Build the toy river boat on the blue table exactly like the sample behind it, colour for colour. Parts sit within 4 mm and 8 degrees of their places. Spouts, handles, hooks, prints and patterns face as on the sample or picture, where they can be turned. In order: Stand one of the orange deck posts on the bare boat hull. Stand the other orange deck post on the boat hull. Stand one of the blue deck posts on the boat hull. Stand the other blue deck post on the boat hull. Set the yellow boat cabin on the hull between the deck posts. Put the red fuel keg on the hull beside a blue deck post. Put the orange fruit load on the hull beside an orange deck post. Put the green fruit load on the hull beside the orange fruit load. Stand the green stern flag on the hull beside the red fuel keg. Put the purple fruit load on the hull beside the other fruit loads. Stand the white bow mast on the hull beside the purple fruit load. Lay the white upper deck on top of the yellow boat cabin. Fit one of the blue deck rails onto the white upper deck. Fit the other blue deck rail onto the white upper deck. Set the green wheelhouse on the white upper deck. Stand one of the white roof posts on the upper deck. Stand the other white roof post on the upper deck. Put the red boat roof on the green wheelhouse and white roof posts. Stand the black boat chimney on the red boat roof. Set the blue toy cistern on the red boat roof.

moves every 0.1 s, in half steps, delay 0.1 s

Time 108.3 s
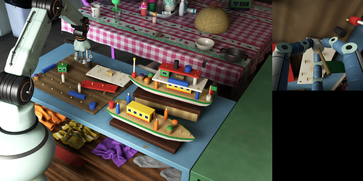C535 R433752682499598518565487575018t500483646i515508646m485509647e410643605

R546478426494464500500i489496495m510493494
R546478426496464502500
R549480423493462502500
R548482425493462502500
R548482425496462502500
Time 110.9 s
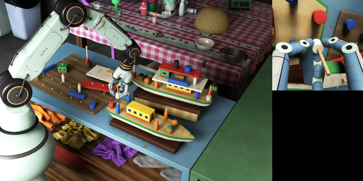C535 R484751600477597497439488579018t500483646i515508646m485508646e440634571

R500508497500494500500
R500510497
R498510499
R498508499
R500508500
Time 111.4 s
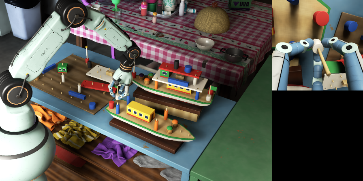C535 R484753600477597496437488577018t500483646i515508646m485508646e441635571

R500510500
R500510500
R500510500
R500508500
R500508500
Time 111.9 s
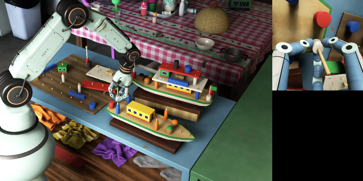C535 R484755600477597496437488577018t500483646i515508646m485508646e442636572

R500510500
R500510500
R500508500
hold
R500502500
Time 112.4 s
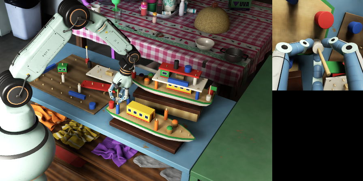C535 R484758600477597496437488577018t500483646i515508646m485508646e443637572

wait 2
Rt500506497i493497497m508495496
Rt500502499i498499499m503498499
Rt500499500i501500500m499501500
Rt500497500i503501500m497502500
Rt500497500i503501500
Ri502501500
Rt500498500i501501500m498501500
Ri501501500
R500496500
R500478500
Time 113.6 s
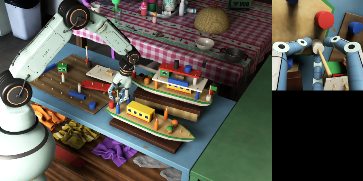C535 R484758600477597496437488577027t500479646i518510646m481511646e443638572

R500454500
R500430500t500499500
R495414503t500493500i506504500m495503500
R475410516500502500500
R452426530498504499500m495503500
